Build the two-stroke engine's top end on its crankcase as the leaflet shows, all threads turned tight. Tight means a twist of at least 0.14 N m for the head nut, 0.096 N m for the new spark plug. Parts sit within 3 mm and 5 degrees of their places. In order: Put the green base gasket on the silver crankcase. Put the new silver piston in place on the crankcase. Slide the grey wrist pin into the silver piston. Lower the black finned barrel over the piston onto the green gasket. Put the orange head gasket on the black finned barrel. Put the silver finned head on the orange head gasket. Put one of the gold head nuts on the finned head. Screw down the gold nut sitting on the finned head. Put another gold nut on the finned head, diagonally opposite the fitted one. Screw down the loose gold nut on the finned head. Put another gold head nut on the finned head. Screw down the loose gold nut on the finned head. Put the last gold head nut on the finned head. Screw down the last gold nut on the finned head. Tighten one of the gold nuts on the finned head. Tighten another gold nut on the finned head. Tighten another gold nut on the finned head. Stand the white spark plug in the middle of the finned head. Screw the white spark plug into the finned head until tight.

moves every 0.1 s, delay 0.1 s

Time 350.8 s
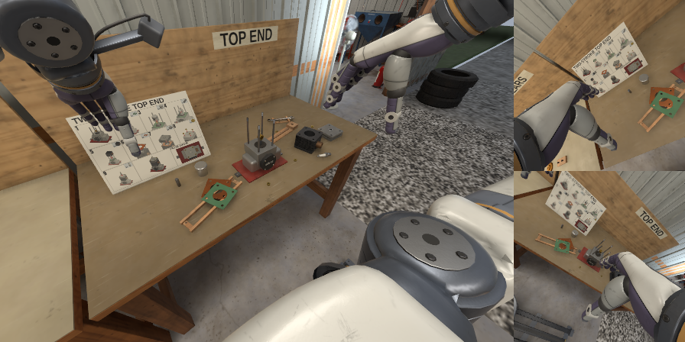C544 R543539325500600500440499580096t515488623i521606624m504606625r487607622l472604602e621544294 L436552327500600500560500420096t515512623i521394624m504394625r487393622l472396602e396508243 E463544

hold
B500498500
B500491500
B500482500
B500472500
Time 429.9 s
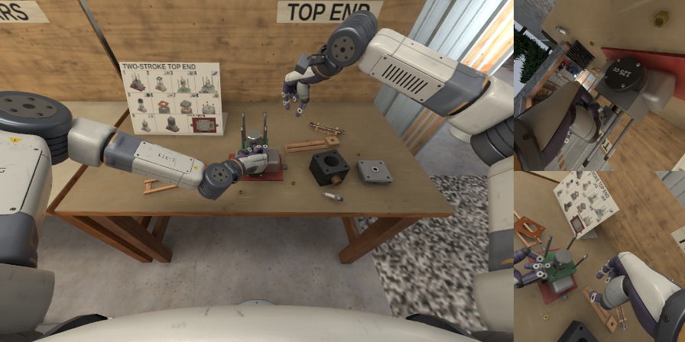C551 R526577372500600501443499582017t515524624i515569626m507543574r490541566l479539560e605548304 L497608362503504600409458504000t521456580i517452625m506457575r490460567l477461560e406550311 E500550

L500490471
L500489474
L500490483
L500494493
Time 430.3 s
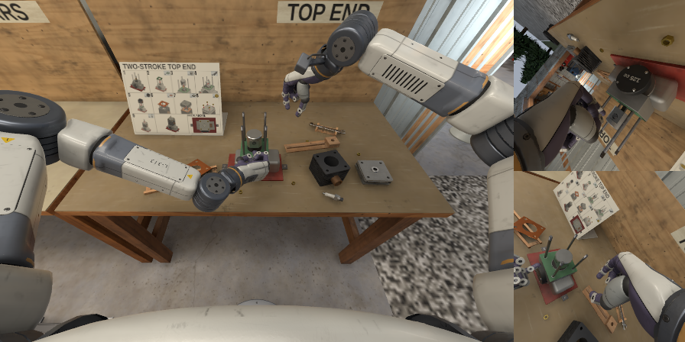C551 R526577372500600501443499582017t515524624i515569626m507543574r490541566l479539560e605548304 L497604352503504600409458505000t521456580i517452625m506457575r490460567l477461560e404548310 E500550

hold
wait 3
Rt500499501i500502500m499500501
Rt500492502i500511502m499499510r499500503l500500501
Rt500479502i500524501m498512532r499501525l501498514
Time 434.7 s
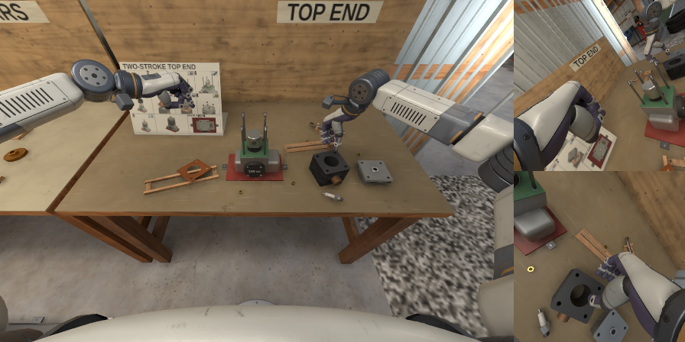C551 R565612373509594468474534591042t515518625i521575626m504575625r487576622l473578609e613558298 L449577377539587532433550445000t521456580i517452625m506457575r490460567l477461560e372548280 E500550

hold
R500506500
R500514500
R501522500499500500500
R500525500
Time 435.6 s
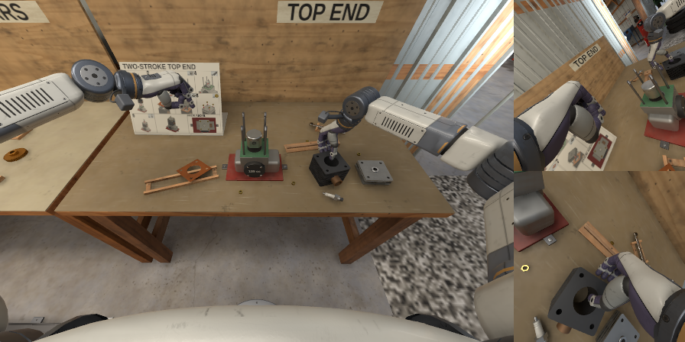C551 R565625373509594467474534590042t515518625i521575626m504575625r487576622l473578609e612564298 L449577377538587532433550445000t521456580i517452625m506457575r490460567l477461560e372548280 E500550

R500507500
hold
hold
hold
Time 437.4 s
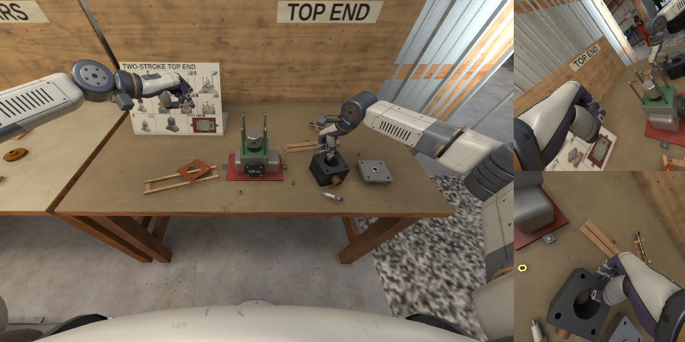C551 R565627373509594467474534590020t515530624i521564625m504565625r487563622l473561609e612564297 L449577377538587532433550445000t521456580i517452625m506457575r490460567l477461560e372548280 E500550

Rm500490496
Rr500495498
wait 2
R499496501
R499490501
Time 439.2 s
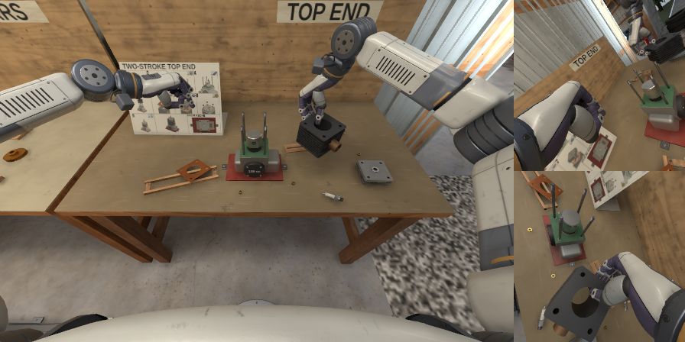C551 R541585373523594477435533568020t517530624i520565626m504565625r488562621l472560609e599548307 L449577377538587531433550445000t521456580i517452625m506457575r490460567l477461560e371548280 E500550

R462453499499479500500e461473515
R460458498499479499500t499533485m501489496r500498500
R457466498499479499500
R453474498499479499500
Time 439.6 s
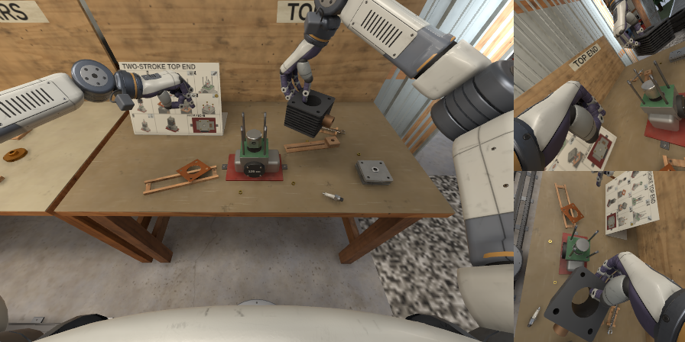C551 R525566373529595486415533542020t516530624i520565626m504565625r488563621l472560609e580537314 L449577377538587531433550445000t521456580i517452625m506457575r490460567l477461560e371548280 E500550

R450484498500479499500r501496499
R448490498500479499500
R447495497500479499500
R449497497500481499500e442489499
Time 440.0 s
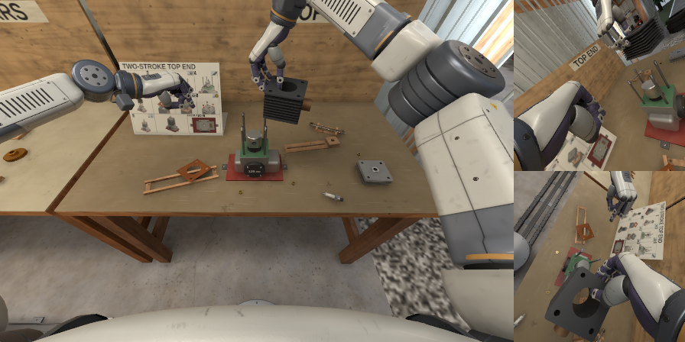C551 R507561373532595494407532518020t516530624i520565626m504565626r488563622l472560609e565535317 L449577377538587531433550445000t521456580i517452625m506457575r490460567l477461560e371548280 E500550

R457501498500488498500e451489495
R468504498500495498500e464490494
R483508498e482495496
R495509499e496499498
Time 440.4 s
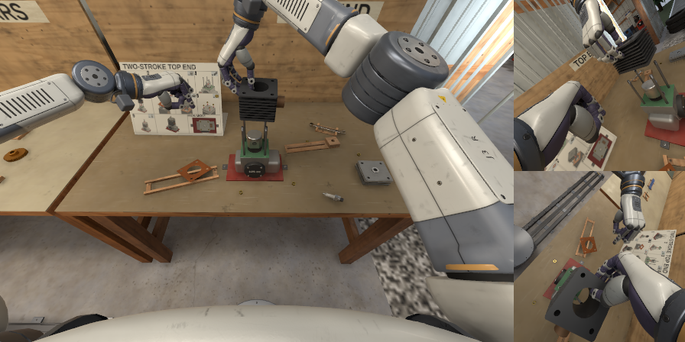C551 R489563373533595500405533501020t516530624i520565626m504565626r488563622l472560609e546532316 L449578377539587531433550445000t521456580i517452625m506457575r490460567l477461560e372548280 E500550

R501504499e501500499
R502500499500500499500e500499499 L501499499
R500497498e498498498
Re497498498
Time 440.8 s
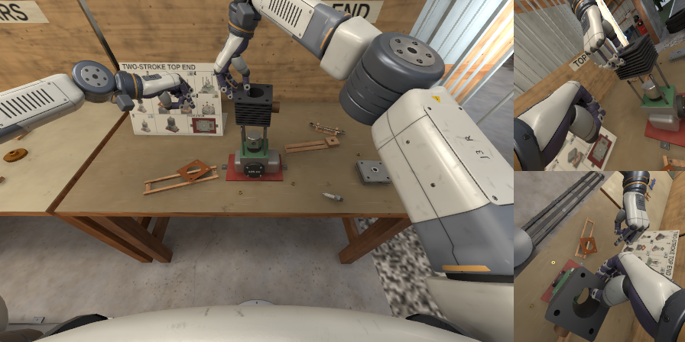C551 R487566373532595500405532500020t516530624i520565626m504565626r488563622l472560609e546532316 L449578377538587531433550445000t521456580i517452625m506457575r490460567l477461560e371548279 E500550

R499495498500500498500
hold
hold
R500496498500500498500
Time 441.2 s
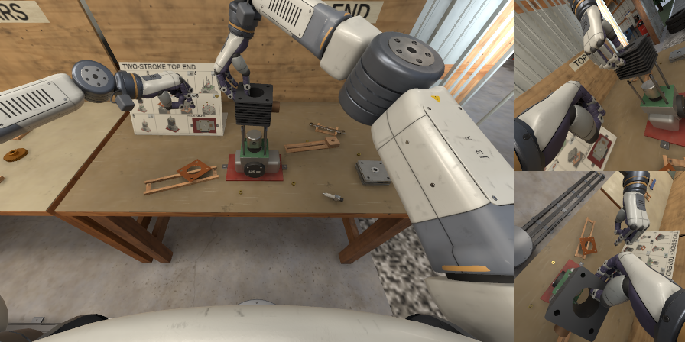C551 R488566373532595500405532500020t516530624i520565626m504565626r488563622l472560609e546532316 L449578377538587531433550445000t521456580i517452625m506457575r490460567l477461560e372548280 E500550

hold
hold
hold
R500496497500500498500
R500495496
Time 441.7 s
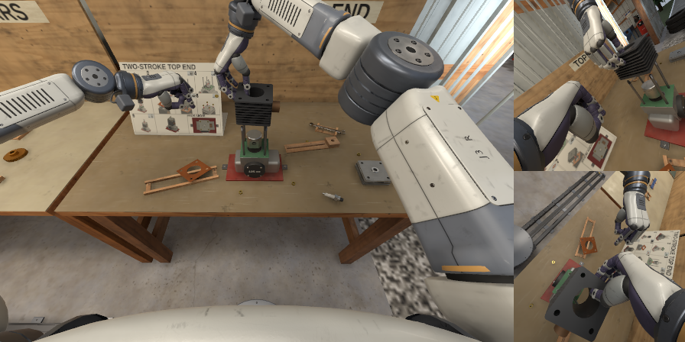C551 R488566373533594500406533500020t516530624i520565626m504565626r488563622l472560609e545532316 L449578377538587531433550445000t521456580i517452625m506457575r490460567l477461560e372548280 E500550

hold
Rt499533486m501488495
hold
hold
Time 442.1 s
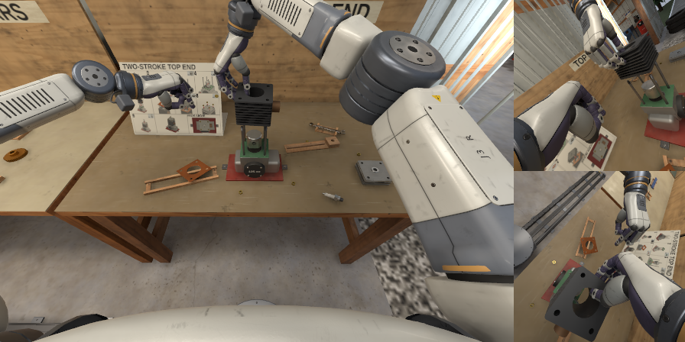C551 R488566372533594500406533500020t516530624i520565626m504565626r488563622l472560609e546532316 L449578377538587531433550445000t521456580i517452625m506457575r490460567l477461560e372548280 E500550

R499498498499498498500
R498499497498496497500
R497502497498496497500
R498504498499497497500
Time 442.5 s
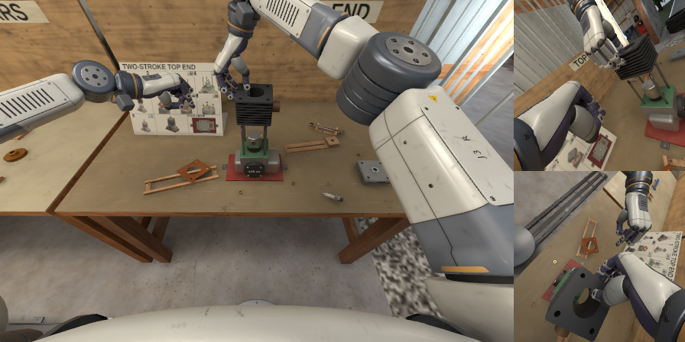C551 R487567372534594500406534496020t515530625i521565626m504565626r488563622l472560609e543533316 L449578377538587531433550445000t521456580i517452625m506457575r490460567l477461560e371548280 E500550

R499502498
R500499498
hold
hold
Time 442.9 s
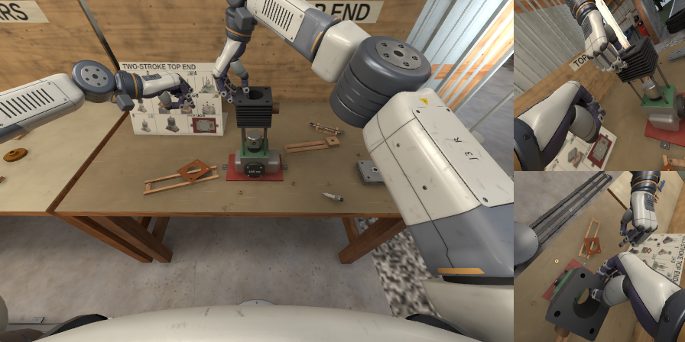C551 R487569372535594500407535494020t515530625i521565626m504565626r488563622l472560609e542533316 L449578377538587531433550445000t521456580i517452625m506457575r490460567l477461560e372548280 E500550

hold
R499497498500501498500
R499499498501502498500
R499501498
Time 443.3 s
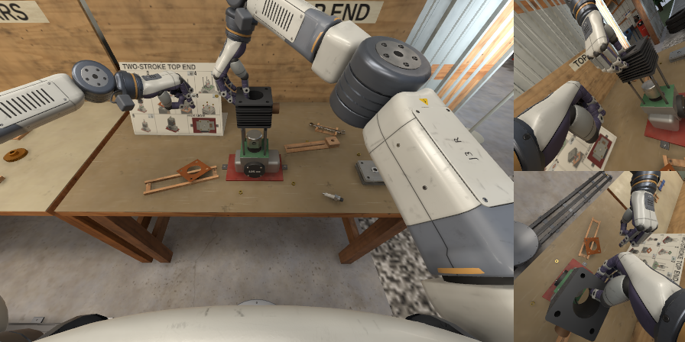C551 R487569372536593499407536495020t515530625i521565626m504565626r488563622l472560609e542534316 L449578377538587531433550445000t521456580i517452625m506457575r490460567l477461560e372548280 E500550

R500501498
R500500498
R500499498
R500498498500500498500
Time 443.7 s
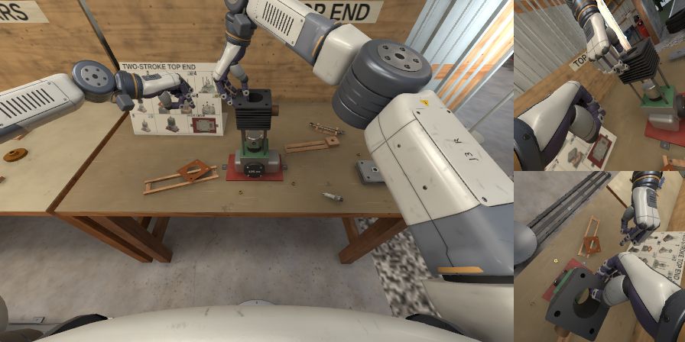C551 R487571372536593500407536497020t515530625i521565626m504565626r488563622l472560609e544535316 L449578377538587531433550445000t521456580i517452625m506457575r490460567l477461560e372548280 E500550

hold
hold
hold
hold
R500502498e499507499 Le501505498
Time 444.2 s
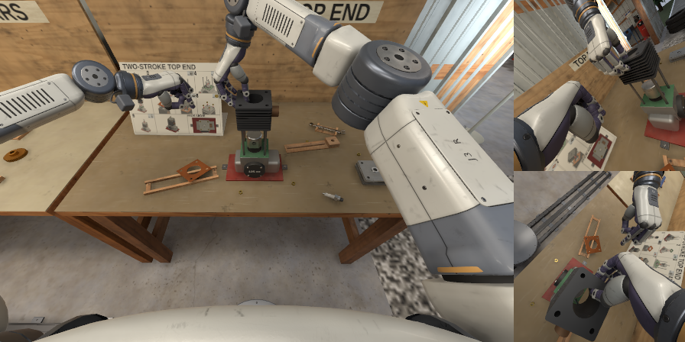C551 R487571372536593500407536497020t515530625i521565626m504565626r488563622l472560609e543535316 L449578377538587531433550445000t521456580i517452625m506457575r490460567l477461560e372548280 E500550

R500508498e502510500
R500515498e504511501
R499516499e504508500
R499517498e503509500
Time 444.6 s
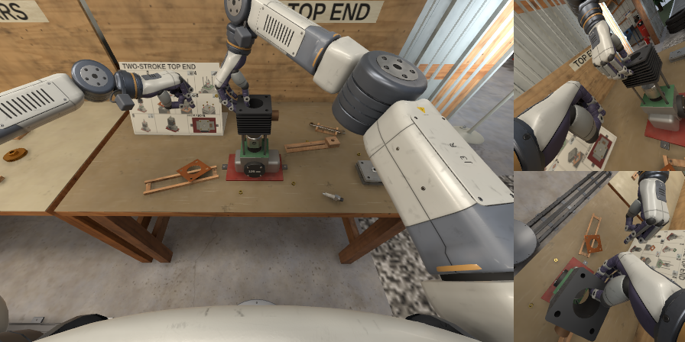C551 R487577372536593500407536497020t515530625i521565626m505565626r488563622l472560609e546539318 L449578377538587531433550445000t521456580i517452625m506457575r490460567l477461560e372549280 E500550

R499514498e503508499
R500511498e502506499
R500507498e500504499
R500505498e500502498
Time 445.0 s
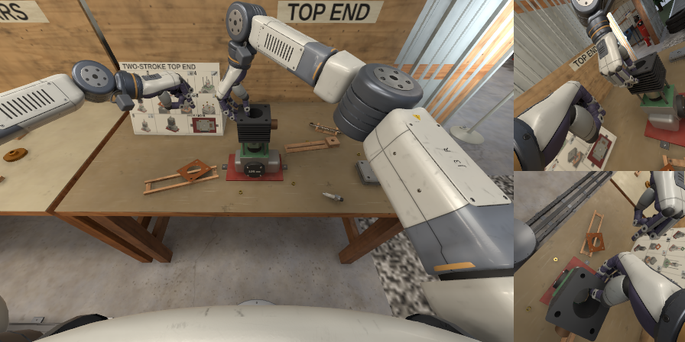C551 R487583372536593500407536497020t515530625i521565626m505565626r488563622l472560609e547542318 L449577377538587531433550445000t521456580i517452625m506457575r490460567l477461560e372549280 E500550

R499505498t501533485i500481493m500487494r500495498
R499510499
R499515499
R500518498
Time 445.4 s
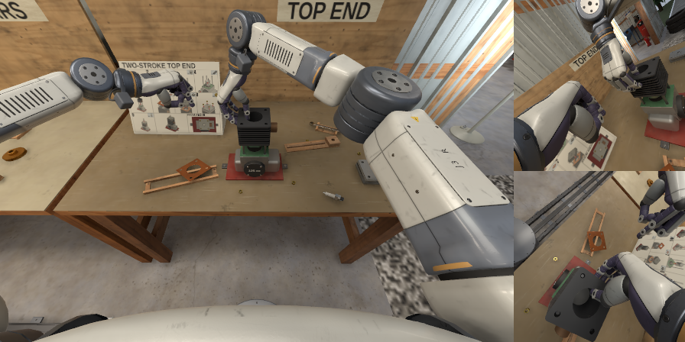C551 R487588372536593500407536497020t515530624i521565626m504565625r488563621l472560609e548545319 L449576377538587531433550445000t521456580i517452625m506457575r490460567l477461560e372548280 E500550

R500517498r500497499
R500515498
R500512498
R500508498e500501499
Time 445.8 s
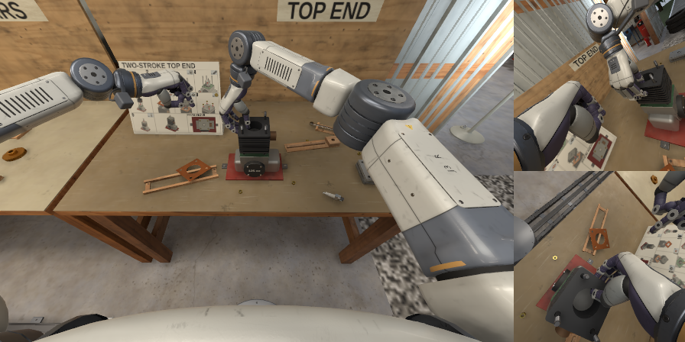C551 R487595372536593500407536497020t515530624i521565626m504565625r487563622l472560609e549548319 L449577377538587531433550445000t521456580i517452625m506457575r490460567l477461560e372548280 E500550

R500504498e499499499
Re500497499
R499497498
R499496499
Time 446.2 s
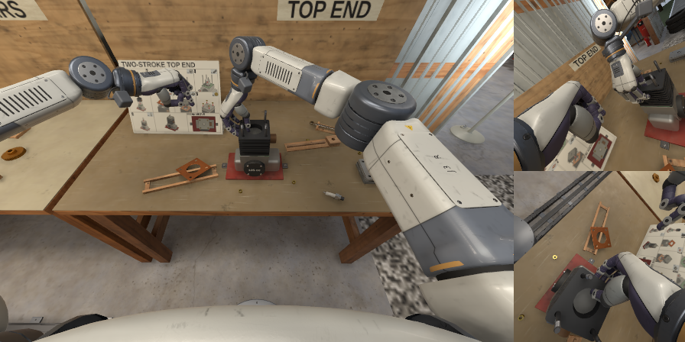C551 R487597372536593500407536497020t515530624i522565626m504565625r487563622l472560609e550549319 L449576377538587531433550445000t521456580i517452625m506457575r490460567l477461560e372548280 E500550

hold
hold
R500499498500500500500t500526490i499486496m500490496r500497499
Rt500509498i500495499m500497499r500499500
